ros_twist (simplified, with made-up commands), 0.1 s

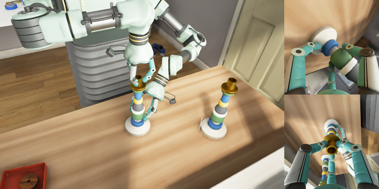R 474 -2 264, 0 0 -100, -65 76 0, 25, tips 0 -21 147, 18 11 147, -17 10 146. L 469 18 62, 28 -69 -67, 93 1 38, 65, tips 0 40 146, 35 -20 147, -35 -20 147. Camera 991 -264 724, -65 35 -68, 46 89 2

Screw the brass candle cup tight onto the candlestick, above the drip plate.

right_twist: {linear: {x: 0.000, y: 0.000, z: 0.000}, angular: {x: -0.01, y: -0.02, z: -0.03}}
right_gripper: {position: 0.009}
right_thumb: {thumb_x: 0.000, thumb_y: 0.000, thumb_z: 0.000}
right_index: {index_x: 0.000, index_y: 0.000, index_z: 0.000}
right_middle: {middle_x: 0.000, middle_y: 0.000, middle_z: 0.000}
left_twist: {linear: {x: 0.000, y: 0.000, z: 0.000}, angular: {x: 0.00, y: 0.00, z: 0.00}}
left_gripper: {position: 0.085}
left_thumb: {thumb_x: 0.000, thumb_y: 0.000, thumb_z: 0.000}
left_index: {index_x: 0.000, index_y: 0.000, index_z: 0.000}
left_middle: {middle_x: 0.000, middle_y: 0.000, middle_z: 0.000}
